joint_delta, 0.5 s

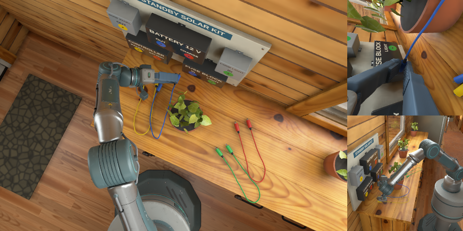R joints -75 46 87 -65 80 52, 398 509 117, 83 -38 -42, -31 32 -90, 11. Torso joints 35. Base. Camera 254 255 1154, 7 13 -99, 87 -49 0

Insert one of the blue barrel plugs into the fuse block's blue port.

R538485538473466510489
